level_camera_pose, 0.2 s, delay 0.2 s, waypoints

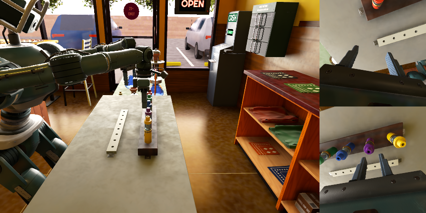R -60 328 790, 1 100 0, 3 0 -100, 32. L -163 322 1101, 0 100 0, -50 0 -87, 70. Base. Camera 506, 1 40 92, 100 -2 0
R485582447501600500503500400032 L459580525500600500450500413070 B500500500

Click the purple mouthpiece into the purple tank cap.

R466580438501600500503500400070
